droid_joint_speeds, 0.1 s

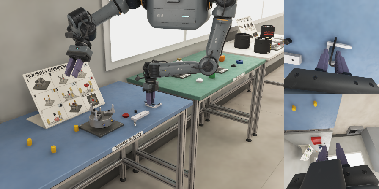R joints 40 49 -32 109 -74 -54 -62, 592 -302 352, 68 -7 -73, 10 99 0, 26. L joints 5 -5 -86 82 -54 -85 -149, 38 -143 29, 1 0 -100, -95 32 -1, 22. Torso joints 633. Base. Camera 1638 402 727, -87 -33 -36, -35 94 -1

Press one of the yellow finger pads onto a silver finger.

[0.00, 0.00, 0.00, 0.00, 0.00, 0.00, 0.00, 0.72, -0.31, 0.35, 0.55, 0.62, -0.16, -0.48, 0.17, 0.77, 0.000, 0.000, 0.000, 0.00]
